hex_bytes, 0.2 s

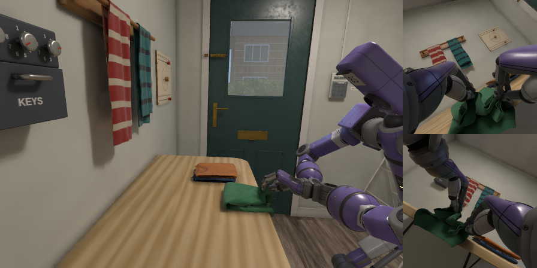R 299 420 843, -90 41 -15, -40 -91 -5, 0, tips 13 41 124, 22 49 125, 4 52 127, -12 47 122. L 264 384 791, -71 58 40, 53 81 -25, 0, tips 12 -41 125, 21 -52 126, 4 -50 125, -13 -47 121. Base. Camera 449, 0 21 98, 100 -2 0

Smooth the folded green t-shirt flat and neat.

800800800800800800FE98008008008008008008008008008008008007A28837DC87D7967C6FFF800800800800800800800800800800800800800800800
